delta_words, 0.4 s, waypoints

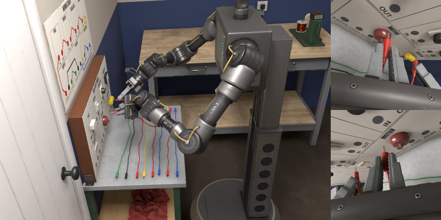R -279 898 1518, -72 53 -45, 2 67 74, 11. L -273 897 1386, -73 53 43, -4 -66 75, 11. Base. Camera 1128, -3 54 84, 100 5 0

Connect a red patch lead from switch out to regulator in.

R left 48 down 10 near 10 tipnear 1 ccw 1 close 11 L left 49 down 10 away 10 tipaway 1 cw 3 close 11 B500500500
